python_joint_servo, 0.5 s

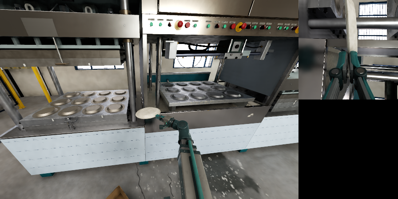R joints 15 100 12 18 72 -53 19, 702 5 1033, 81 56 -14, 11 8 99, 2. Torso joints 488. Base. Camera 46 158 1510, 89 -11 -43, -13 -99 0
arm.servo_j([0.258, 1.748, 0.012, 0.018, 1.249, -0.917, 0.337])
arm.gripper.move(0.002)
torso.move(0.488)
base.move(0.000, 0.000, 0.000)

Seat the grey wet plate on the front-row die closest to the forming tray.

arm.servo_j([-0.007, 1.714, 0.016, 0.023, 1.206, -0.747, 0.370])
arm.gripper.move(0.000)
